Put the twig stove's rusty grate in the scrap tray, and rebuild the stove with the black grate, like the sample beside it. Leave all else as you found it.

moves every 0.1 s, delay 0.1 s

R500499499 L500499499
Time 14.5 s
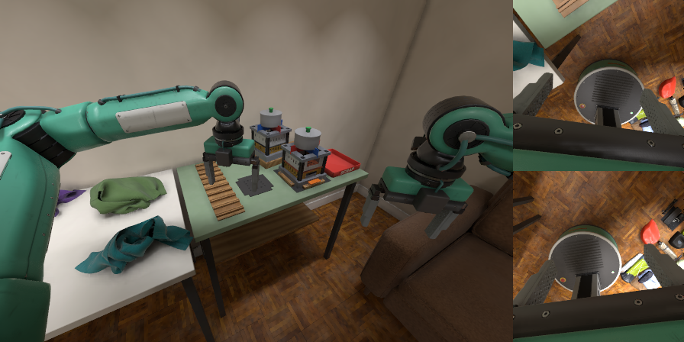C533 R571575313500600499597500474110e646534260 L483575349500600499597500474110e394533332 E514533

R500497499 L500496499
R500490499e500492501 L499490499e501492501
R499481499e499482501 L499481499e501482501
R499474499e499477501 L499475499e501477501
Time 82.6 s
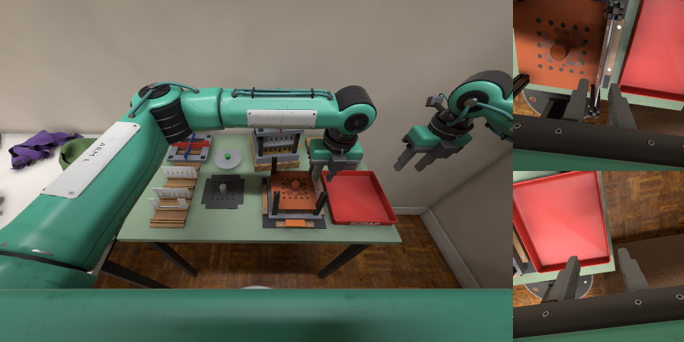C550 R605598335500600500600500499048e658549258 L545603330501600499600499498026e452552334 E500550

L500516499
L500517499e503505500
Re500505502 L500515499e503505499
Re499499502 L500510499
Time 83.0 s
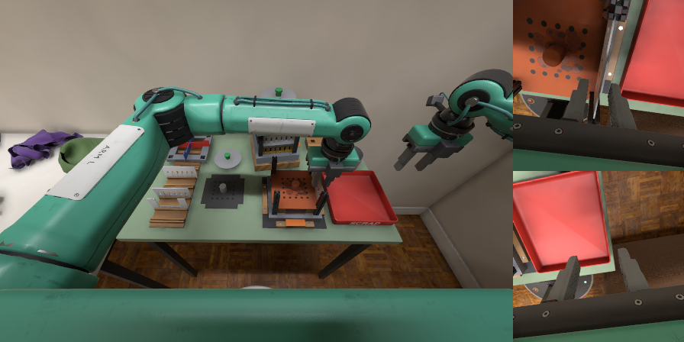C550 R605597335500600500600500499048e658549258 L545610330501600499600499498026e452554334 E500550

hold
L498502499
hold
L499499499500500501474
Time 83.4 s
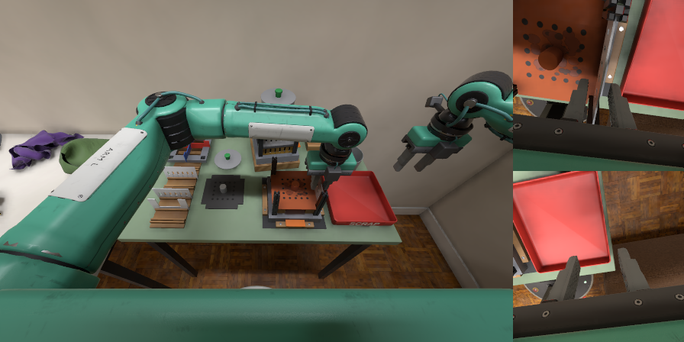C550 R605598335500600500600500499048e658550259 L545613330501600499600499498026e452556334 E500550

hold
hold
hold
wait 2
L499489499
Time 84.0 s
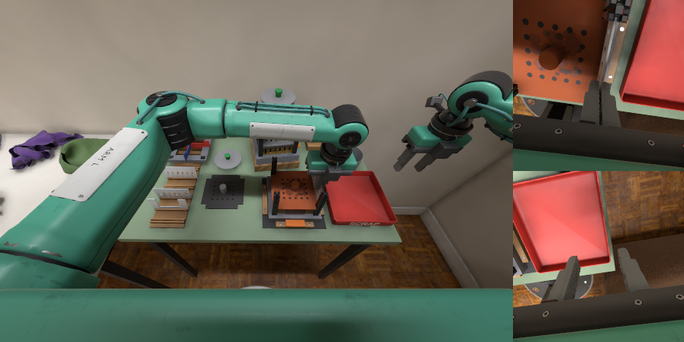C550 R605598335500600500600500499048e658550258 L545613330500600499600500498001e453556334 E500550

L499478499
L499469498
L499465498
L499460499
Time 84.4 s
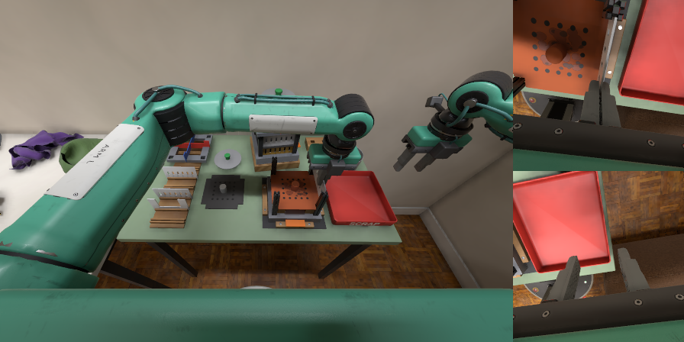C550 R605598335500600500600500499048e658550258 L545605330500600499600500498001e453552334 E500550

R497499499 L499455499
R489500499 L496449498500501500500e500471497
R479502499 L490447498500503500500
R464504499e493495523 L477451499500507500500
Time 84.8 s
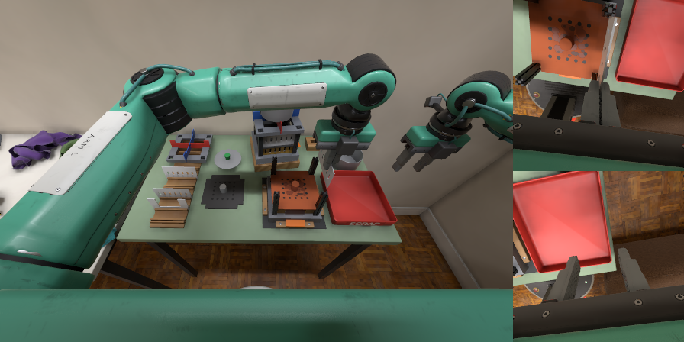C550 R603598335500600500600500499048e658549260 L545587330500600499600500497001e453542333 E500550

R452506499 L465462499500512500500e469472499
R445507499 L453480499500516500500e456480500
R445508498 L446497498500519500500e450498501
R445508499 L444510499500520500500e448513501
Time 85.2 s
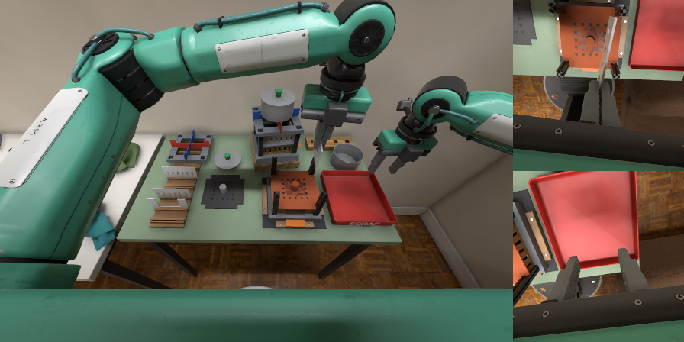C550 R585601335500600500600500499048e654547272 L531571330500600500598499481001e440531333 E500550

R446508499 L445516500500520500500e448518499
R446508498 L445518500499520501500
R446507498 L445517501499519501500
R445507498500500500500 L445517503500519501500
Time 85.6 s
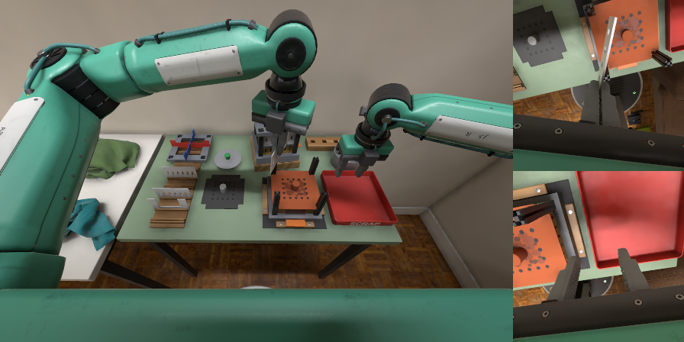C550 R563605334500600500600500498048e644546290 L508577330501600500588499453001e418538332 E500550

R446507499 L446517505500519500500
R448508499e462501539 L445517506500520500500
R455506499e464499532 L446517507500520500500
R467504498 L446517508500520501500
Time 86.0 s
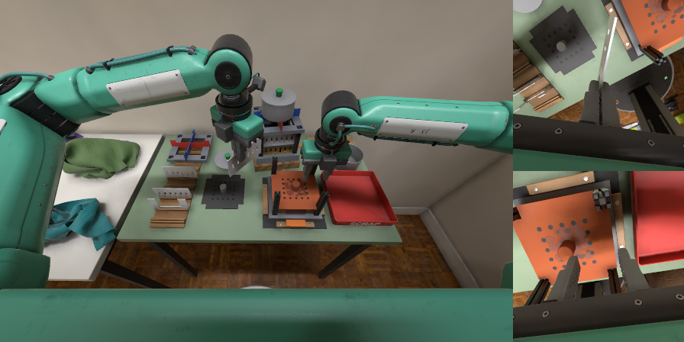C550 R540608334501600500600499498048e629546308 L485585332501600500572499430001e395546326 E500550

R480502498 L446517509500520501500
R491501499 L447517510500520500500
L448517511500519500500e458509467
L447517512500520501500
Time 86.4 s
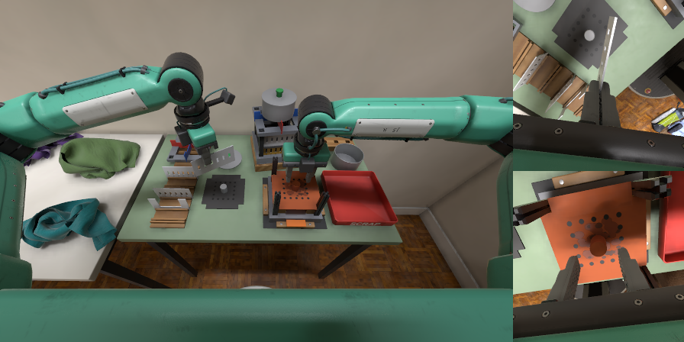C550 R531610334501600500600499498048e621547315 L463592336500600500548499412001e375553314 E500550

L447516514501520501500
L448518514500520500500
L450521515500519500500
L455529513500517501500
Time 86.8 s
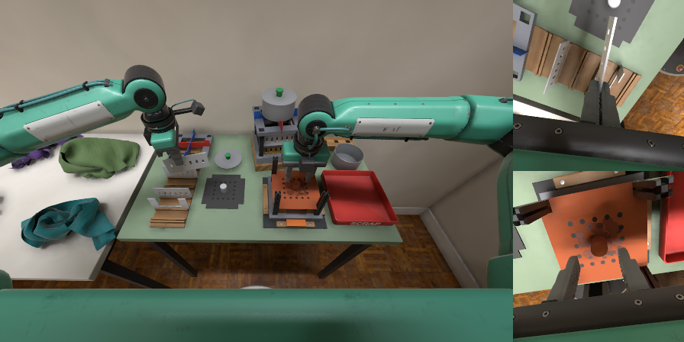C550 R530610334501600500600499498048e621546315 L440600342500600500521500402001e360557299 E500550

L463537511501514501500
L475542507501510500500
L485544504501506500500
L494534502
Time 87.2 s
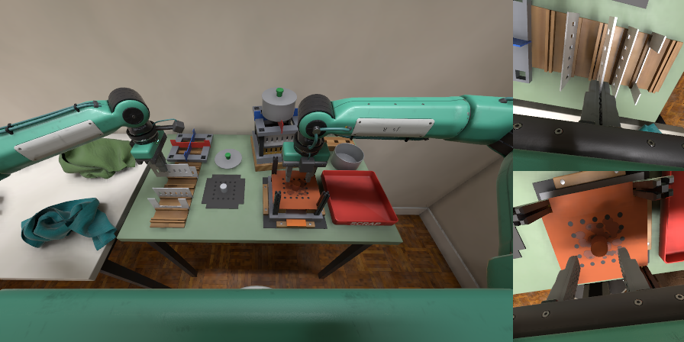C550 R531610334501600500600499499048e621546315 L425615347500600500501500400001e353562289 E500550

L499521500
L501509499
L501502499500500500500
hold
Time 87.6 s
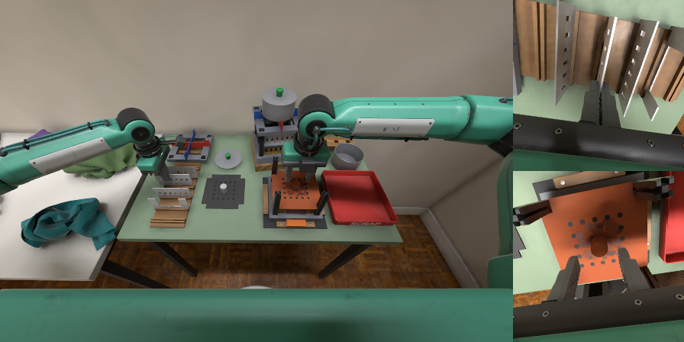C550 R531610334501600500600499498048e621546315 L423626347500600500499500400001e353566288 E500550

hold
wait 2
R501499499 L503498499
hold
hold
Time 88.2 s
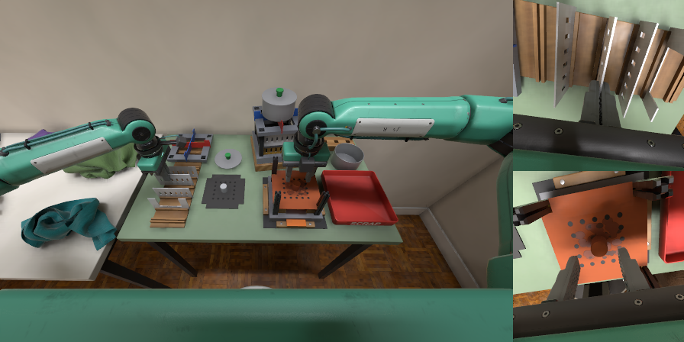C550 R531610334501600500600499499048e621546315 L423625347500600500498500400001e353566288 E500550

hold
R501499499 L501501500
L502503500
L502504499
L501504498
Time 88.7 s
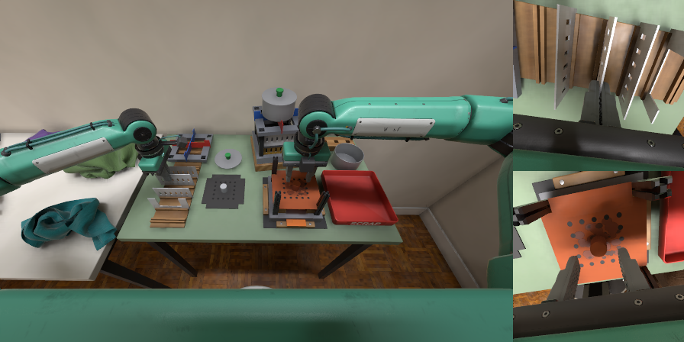C550 R531609334501600500600499499048e621546315 L424626348500600500498500400001e353567289 E500550

L500504498
R501501499 L500503499
R501507499 L500502500
R501513500
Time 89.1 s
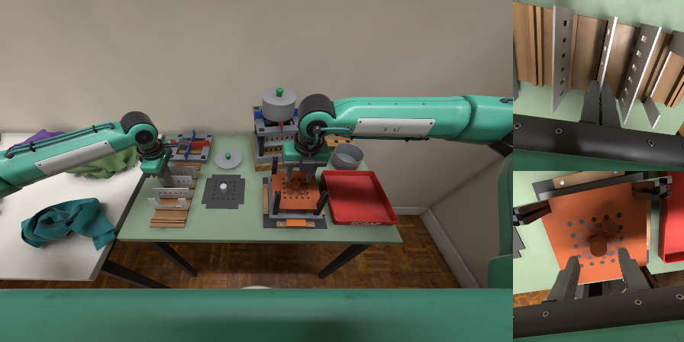C550 R531610334501600500600499499048e621547315 L424628347500600500498500400001e353567289 E500550

R500518501 L500502501
R500520501 L500502502
R501517500
R501512500500500500460 L500502501
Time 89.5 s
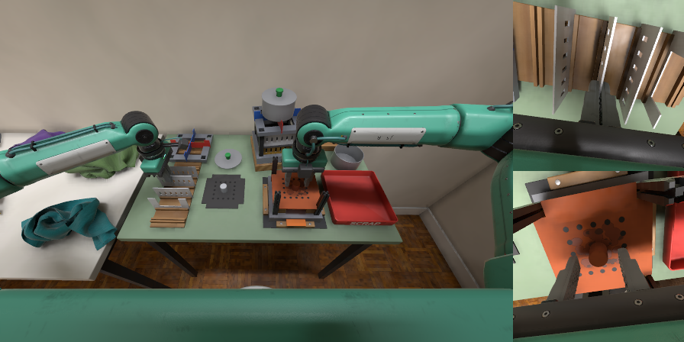C550 R531617335501600500600499499048e621551316 L424628348500600500498500400001e353567289 E500550

R501506499500500500460 L500500499
R501502499500500500466 L500500498
hold
hold
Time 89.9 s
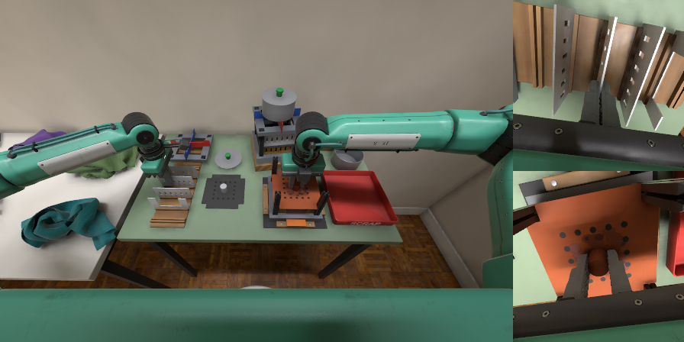C550 R531620335501600500600499499023e621552316 L424629348500600500498500400001e354568289 E500550

L501499499
hold
L501502499
L501505499500500500525
hold
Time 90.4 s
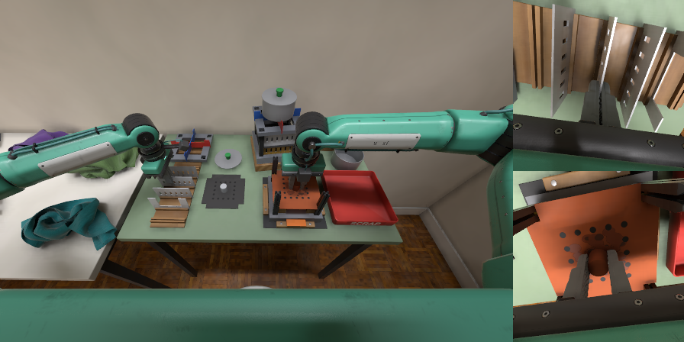C550 R531620335501600500600499499023e621552316 L424630348500600500498500400002e354568289 E500550

hold
hold
hold
hold
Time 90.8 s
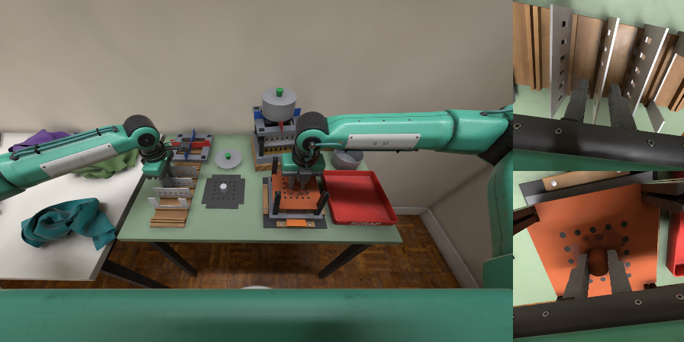C550 R531620335501600500600499499023e621552316 L424631348500600500498500400026e354568289 E500550

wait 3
R501490499 L500489499
R501480499 L501477499
R500471499e501482499 L504467498500497500500
R500467498 L508465498500493500522
